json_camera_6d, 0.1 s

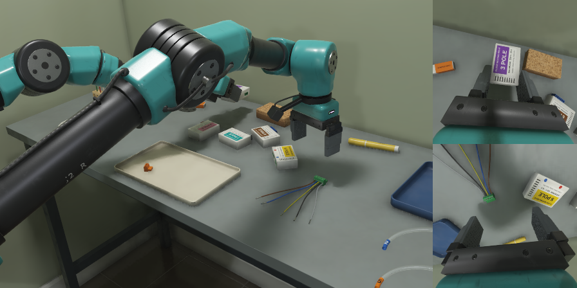R 222 -7 1132, 9 88 46, -56 -34 76, 94. L 34 -147 1437, 56 25 79, 76 23 -61, 49. Camera 1405, -8 -88 -46
{"right": {"position": [0.222, -0.007, 1.132], "rotation": [-0.822, 0.323, -0.469, -0.563, -0.336, 0.755], "gripper": 0.094}, "left": {"position": [0.034, -0.147, 1.437], "rotation": [0.335, -0.940, 0.058, 0.760, 0.233, -0.607], "gripper": 0.049}}

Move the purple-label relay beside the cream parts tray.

{"right": {"position": [0.222, -0.007, 1.132], "rotation": [-0.822, 0.323, -0.469, -0.563, -0.335, 0.755], "gripper": 0.094}, "left": {"position": [0.021, -0.133, 1.400], "rotation": [0.278, -0.945, 0.171, 0.846, 0.156, -0.510], "gripper": 0.039}}
